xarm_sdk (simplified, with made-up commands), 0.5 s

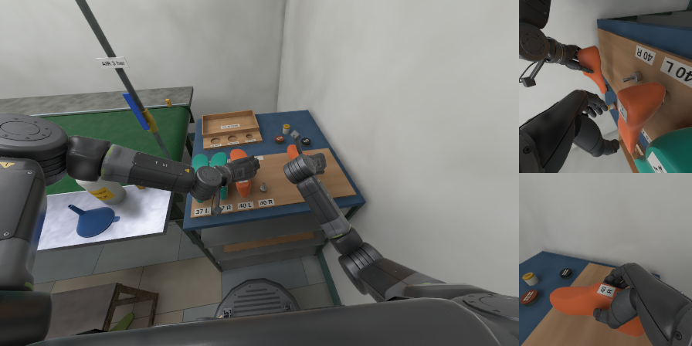R 544 -240 948, 65 5 -76, 14 -99 5, 41, tips 15 17 124, 21 73 126, 3 73 125, -12 73 122, -27 70 109. L 515 22 966, 84 7 -53, -4 100 7, 60, tips 15 -9 125, 21 -84 126, 4 -84 126, -12 -85 121, -27 -87 110. Base. Head -5 50. Camera 72 -7 1456, 64 -5 -77, -8 -100 0
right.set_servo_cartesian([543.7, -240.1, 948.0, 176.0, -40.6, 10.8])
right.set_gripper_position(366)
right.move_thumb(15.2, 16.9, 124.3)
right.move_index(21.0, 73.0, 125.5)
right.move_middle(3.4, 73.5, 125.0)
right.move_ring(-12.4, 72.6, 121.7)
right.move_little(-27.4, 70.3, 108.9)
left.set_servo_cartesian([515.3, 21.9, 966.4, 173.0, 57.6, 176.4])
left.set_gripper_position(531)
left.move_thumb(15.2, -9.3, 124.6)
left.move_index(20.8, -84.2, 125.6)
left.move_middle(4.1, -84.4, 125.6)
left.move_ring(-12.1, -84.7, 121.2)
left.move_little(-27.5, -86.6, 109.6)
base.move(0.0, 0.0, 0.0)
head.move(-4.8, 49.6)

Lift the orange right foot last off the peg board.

right.set_servo_cartesian([543.1, -238.6, 956.7, 180.5, -41.3, 7.9])
right.set_gripper_position(236)
right.move_thumb(16.4, 50.9, 114.3)
right.move_index(20.1, 55.4, 120.3)
right.move_middle(4.0, 64.1, 122.2)
right.move_ring(-12.5, 66.8, 120.2)
right.move_little(-28.4, 68.3, 108.9)
left.set_servo_cartesian([515.4, 19.8, 973.3, 177.4, 57.6, 181.1])
left.set_gripper_position(619)
left.move_thumb(15.2, -4.3, 124.6)
left.move_index(20.8, -89.2, 125.6)
left.move_middle(4.1, -89.4, 125.6)
left.move_ring(-12.1, -89.7, 121.2)
left.move_little(-27.5, -90.6, 108.6)
base.move(0.0, -0.1, 0.0)
